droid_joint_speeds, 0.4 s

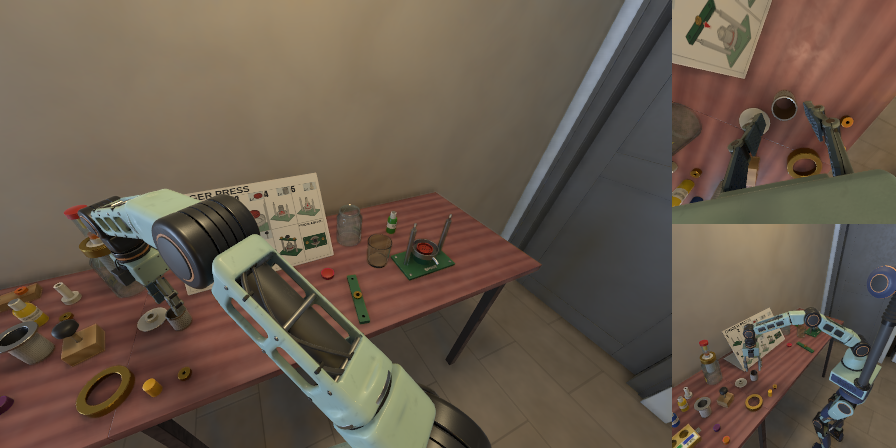R joints -42 54 7 55 -6 71 88, 495 458 1016, 0 0 -100, -65 -76 0, 69. Torso joints 423. Base. Camera 4 114 1573, 78 -19 -60, -24 -97 0

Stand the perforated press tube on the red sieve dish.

[0.00, 0.03, 0.00, 0.04, 0.00, -0.07, 0.00, 0.50, 0.000, 0.000, 0.000, 0.000]
